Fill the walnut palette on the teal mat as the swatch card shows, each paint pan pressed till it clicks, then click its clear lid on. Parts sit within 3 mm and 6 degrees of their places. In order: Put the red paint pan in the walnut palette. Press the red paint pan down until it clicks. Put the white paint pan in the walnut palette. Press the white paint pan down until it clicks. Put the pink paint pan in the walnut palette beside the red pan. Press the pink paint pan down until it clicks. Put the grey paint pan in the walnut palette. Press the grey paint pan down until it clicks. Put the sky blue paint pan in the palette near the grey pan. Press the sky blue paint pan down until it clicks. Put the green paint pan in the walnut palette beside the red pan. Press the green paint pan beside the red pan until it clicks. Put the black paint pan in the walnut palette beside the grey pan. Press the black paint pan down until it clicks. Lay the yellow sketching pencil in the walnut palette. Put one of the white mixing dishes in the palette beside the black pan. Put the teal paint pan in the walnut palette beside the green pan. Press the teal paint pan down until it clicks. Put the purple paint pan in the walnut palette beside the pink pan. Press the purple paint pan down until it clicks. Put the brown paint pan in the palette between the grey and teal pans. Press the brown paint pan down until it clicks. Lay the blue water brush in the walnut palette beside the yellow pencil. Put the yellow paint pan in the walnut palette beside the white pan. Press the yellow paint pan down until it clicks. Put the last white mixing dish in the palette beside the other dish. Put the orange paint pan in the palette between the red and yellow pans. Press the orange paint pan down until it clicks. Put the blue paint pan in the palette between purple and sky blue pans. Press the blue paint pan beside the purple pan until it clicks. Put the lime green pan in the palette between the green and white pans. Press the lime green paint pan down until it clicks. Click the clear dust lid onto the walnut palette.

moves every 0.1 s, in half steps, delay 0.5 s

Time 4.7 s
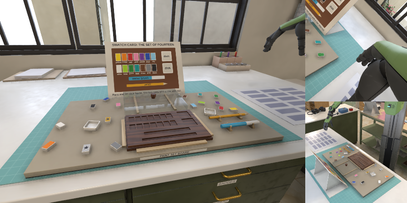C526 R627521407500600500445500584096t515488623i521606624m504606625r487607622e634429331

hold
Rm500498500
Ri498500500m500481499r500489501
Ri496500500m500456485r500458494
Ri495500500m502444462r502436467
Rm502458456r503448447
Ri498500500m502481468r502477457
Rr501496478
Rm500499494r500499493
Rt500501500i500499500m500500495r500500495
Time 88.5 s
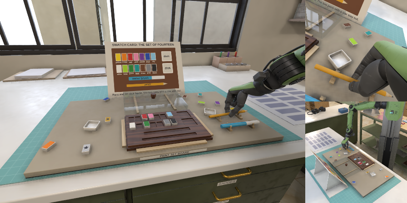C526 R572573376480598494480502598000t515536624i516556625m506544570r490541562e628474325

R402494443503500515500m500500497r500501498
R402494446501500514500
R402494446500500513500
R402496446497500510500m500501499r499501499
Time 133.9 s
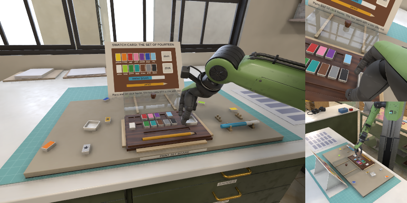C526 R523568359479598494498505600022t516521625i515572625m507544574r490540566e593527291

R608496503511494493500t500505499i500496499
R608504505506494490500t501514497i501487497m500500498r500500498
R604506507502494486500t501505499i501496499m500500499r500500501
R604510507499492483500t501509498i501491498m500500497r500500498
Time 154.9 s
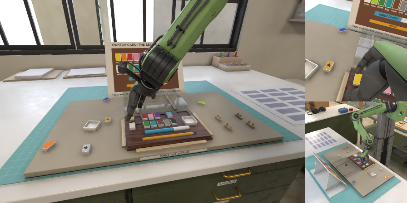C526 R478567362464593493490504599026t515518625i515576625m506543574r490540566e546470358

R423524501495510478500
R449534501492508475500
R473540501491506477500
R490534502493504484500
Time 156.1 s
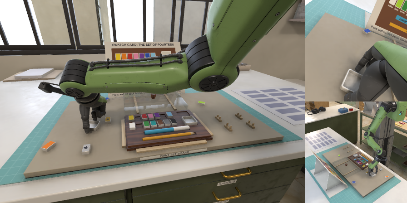C526 R446577360486599499503502600034t515513625i515581625m506543574r490540566e526519327

Rt500502500i500499500
Rt500506499i500494499m500500499r500500498
Rt501511498i501488498m500500497r500500497
Rt501512498
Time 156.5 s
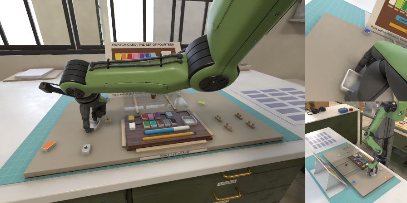C526 R446577360486599499503502600028t515517624i515577625m506543574r490540566e526519327

R501498498t501513498i502486498m500500497r500500497
R505486497500506500500m500500497r500500497
R510478495502512501500m500500497
R512484495499522502500i501487497m500500497r500500497
R514500493497526503500
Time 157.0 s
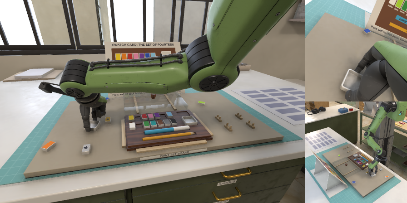C526 R446577360486599499503502600025t515519624i515573625m507543572r490540564e526519327

R508504494497520503500m500500497r500501497
hold
R500500500
Rm500501498r500501498
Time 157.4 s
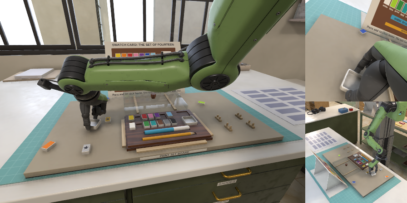C526 R447575360485599500509501600025t515519624i516573626m507543568r490540561e527519328

hold
R500490500e498490499
R500472500e498472499
R500456500e500458500
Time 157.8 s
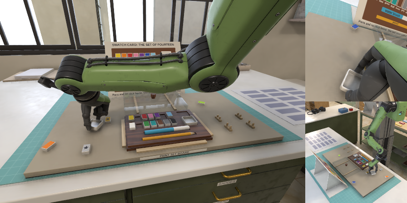C526 R449575359484599500520503598025t515519624i515573625m507543565r490541557e526519327

R501454498e500454500
R501462498e498460499
R500478500e498476499
hold
hold
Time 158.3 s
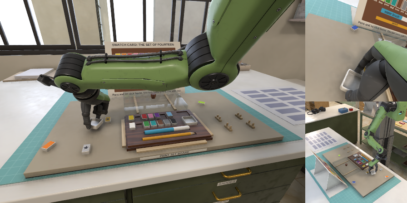C526 R449573359484599500520503598025t515519624i515573625m507544563r490542556e526517327

hold
hold
hold
B500500495
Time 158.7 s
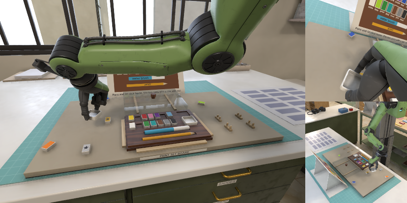C526 R449565359484599500520503598025t515519624i515573625m507544563r490542556e526509327

B500500484
B500500468
R503500500 B500500452
R504500501 B500500440
B500500431
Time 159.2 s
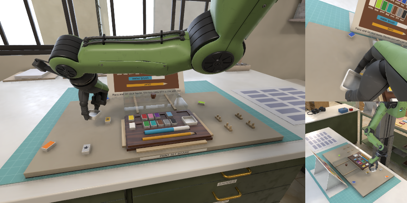C526 R449565359484599500520503598025t515519624i515573625m507544563r490542556e526509327

B500500425
R501500498 B500500423
B500500425
B500500431
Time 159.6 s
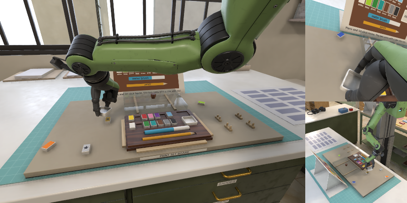C526 R459565367484599502528503596025t515519624i515573625m507544563r490542556e533509328

B500500439
B500500450
B500500464
R497498500 B500500481
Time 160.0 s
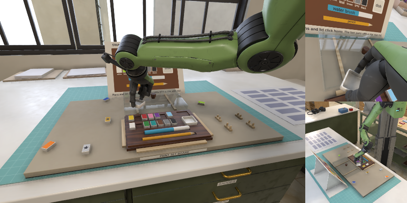C526 R488565382485599505547503588025t515519624i515573625m507544563r490542556e553509329

hold
R496498499
hold
hold
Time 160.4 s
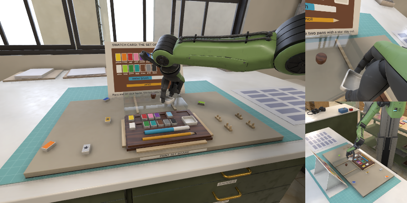C526 R516565390486599508562503579025t515519624i515573625m507544563r490542556e570509327

hold
R510498485500520503500
R517496470500538506500t500514498m500501499r500501500
R522496461500548506500
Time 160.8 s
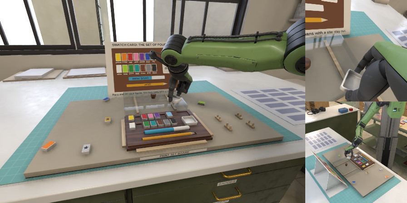C526 R521565391486599508564503576025t515519624i515573625m507544563r490542556e573509326

R524496460502548504500
R524500460503550503500
R521508463503548503500
R515522470502546504500
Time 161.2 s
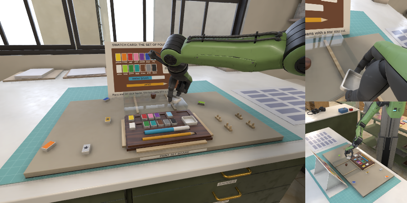C526 R521565390486599509568503573025t515519624i515573625m507544563r490542556e573509326

R511530478502540504500
R505524488502526501500
hold
R500500500
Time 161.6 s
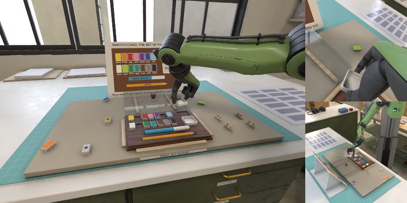C526 R526564382486598515588505546025t514519624i515573625m507545563r490543556e573511323

hold
hold
hold
R500510500500500500500
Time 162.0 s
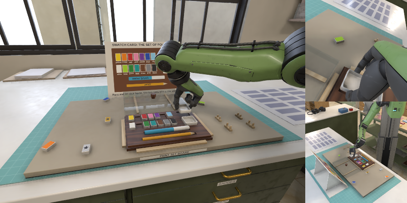C526 R528569378489597520598507521025t514519624i515573625m507545563r490543556e569514321

R500520503500502503500
R499522502
R500516500499500502500
R503508497
R505502497500500500500
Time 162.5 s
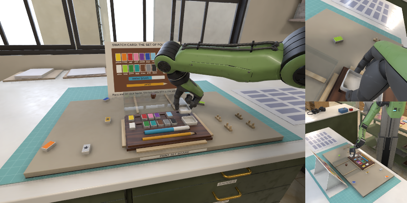C526 R529569378489597520598507520025t514519624i515573625m507545563r490543556e569514321

R507500495
R507502495
R503504500492500494500
R500506503483498489500
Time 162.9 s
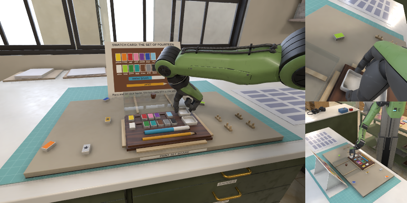C526 R529573378488597520598508520025t514519624i515573625m507545563r490543556e568514320

R497506503485498490500
R499504502
hold
hold
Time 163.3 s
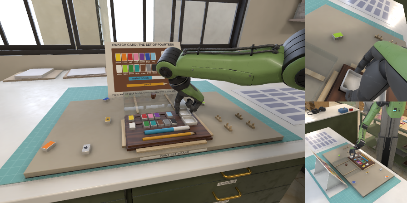C526 R529573377488597520598508520026t514519624i515572625m507545563r490543556e569514319

Rt501507499i501494499
Rt500501500i500501500
Rt500499500i500502500
Rt500498500i500503500
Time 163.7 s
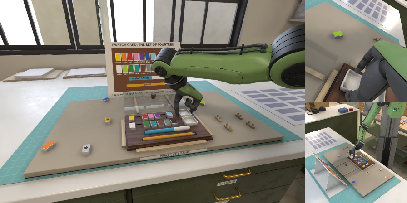C526 R530574377494599512598504520026t515518625i515572625m507545563r490543556e565514321

Rt500497500i500504500
Rt500497500i500505501
Rt500497500i500506501
hold
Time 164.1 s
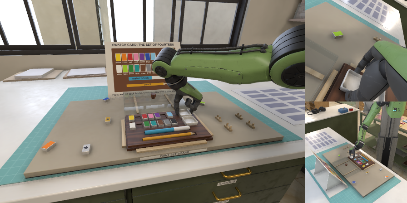C526 R530574377494599512598504520027t515517625i515572625m507545563r490543556e565514321

Rt500499500i499506500
Ri499506500
R500500500i499506500
R500494500500500500500i500505500
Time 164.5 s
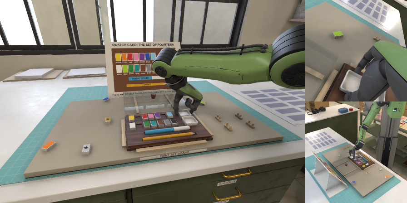C526 R530574377494599512598504520031t515514625i515574625m507545563r490543556e565514321

R500482500503500500500
R498470499t500501500i500499500m500499504r500499503
R498472499501500498500i500498500m500499506r500498506
Rt500502500r500497507
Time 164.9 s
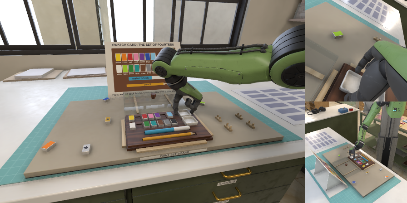C526 R530574377494599512598504520034t515512625i515577625m507545563r490543556e565514321

R500496500500500500500m500500506r500498506
Rm500500505r500499504
Rm500499505r500500503
B500500502
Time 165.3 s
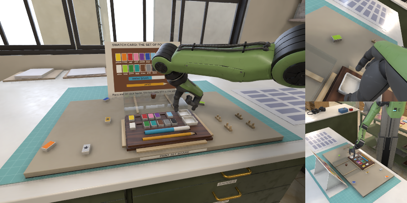C526 R530570377494599514598503520035t515513625i515581625m507545565r490542557e566514322

B500500510
B500500521
R497500500 B500500534
B500500544
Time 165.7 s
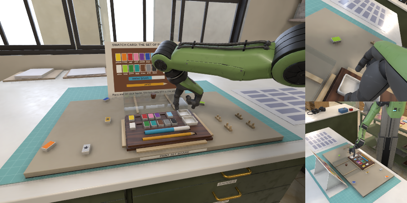C526 R530569377495599514598502520033t515514625i515580625m507544572r490540565e566513322

B500500555
R498500499500498500500 B500500563
B500500570
B500500576
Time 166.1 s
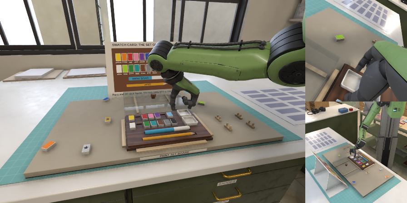C526 R524569377494599514597502524033t515514625i515580625m507543574r490540566e564513322

R498498499 B500500581
B500500583
B500500584
B500500583
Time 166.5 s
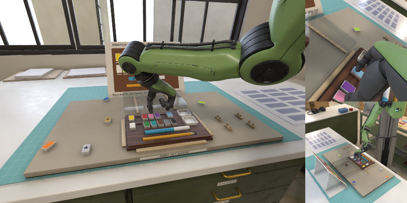C526 R501569371492599512592503540033t515514625i515580625m507543574r490540566e550513324

B500500581
B500500577
B500500571
B500500564
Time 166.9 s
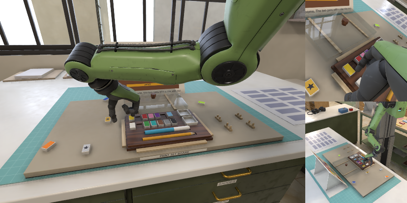C526 R471569357489599510580503560033t515514625i515580625m507543574r490540566e530513322

B500500556
R502500501 B500500545
B500500535
B500500523
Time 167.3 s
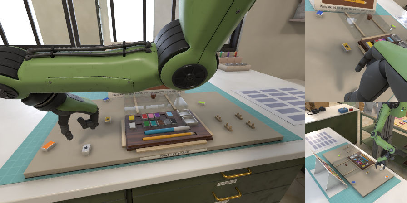C526 R445569337487599507565503576033t515514625i515580625m507543574r490540566e510513316

B500500512
R502500501500502500500
hold
hold
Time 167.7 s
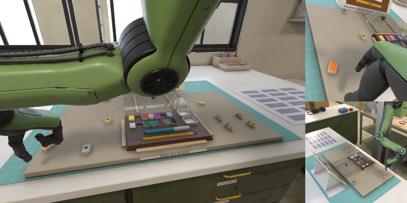C526 R431569320486599506552502585033t515514625i515580625m507543574r490540566e497513309

hold
R494488526504490495500t500502500i500499500
R485478555506482490500t500505500i500495500
R479490577508478488500
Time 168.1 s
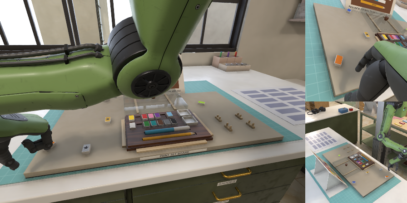C526 R429569317486599505550502586033t515514625i515580625m507543574r490540566e494513307

R478512578506478490500
R487536562501482493500t501515497i501486498m500500498r500500498
R490548539497484495500t501505499i501495500m499500500r500501500
R497546516494490498500t500498500i500502500m500500501r500500501
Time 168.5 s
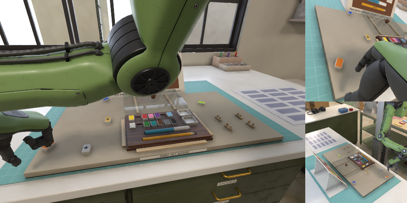C526 R428567320488599507547500588032t515515625i515579625m507543574r490540566e494513308

R499534504496494502500r500500501
R501520498
R503508500500498500500
R500500500
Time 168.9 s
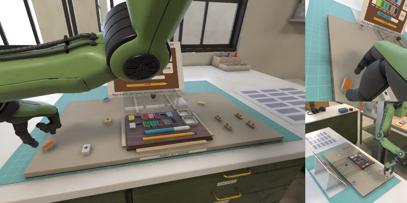C526 R424571334494600508534495594016t515525624i515569624m507543573r490540565e491509313

hold
R498498499500500500500t500505500i500497500
Ri500490500
Rt500505500
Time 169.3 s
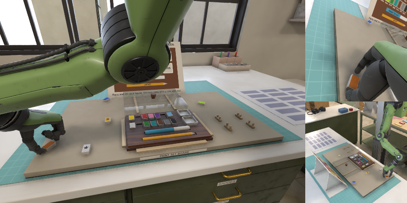C526 R424578335494600505530497595024t515520624i515574625m507543574r490540566e491509312

Rt500504500i500496500
Rt500499500
R502500501t500505499i500496499m500500499
Rt501509498i501490498m500500497r500500497
Rt501513497i502488497
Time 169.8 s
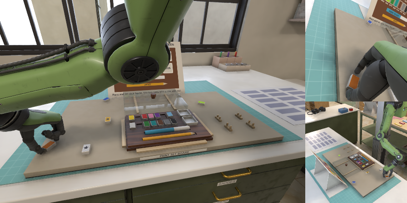C526 R424577335495600505529497596020t515523624i515571625m507543574r490540566e491509311

R500498500m500500497r500500497
R504486501503494503500t501513497i502488497m500500497r500500497
R510476503506488502500m500500497r500500497
R516484506505480504500m500500497r500500497
R516500506502474504500m500500497r500500497
